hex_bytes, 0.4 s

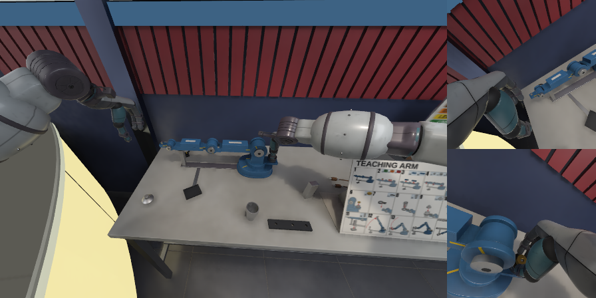R 261 515 600, 0 100 3, 32 -3 95, 24, tips 20 35 153, 31 79 153, 6 79 153. L -349 307 491, 1 100 0, -5 0 -100, 59, tips 22 -18 153, 30 -97 155, 6 -97 155. Base. Head 3 39. Camera 1481, 0 63 78, 100 0 0

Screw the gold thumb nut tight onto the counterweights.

7F17F580580A7F825BCEE800800800800800800800800800800800800800800800822800800800800800800800800800800800800800800
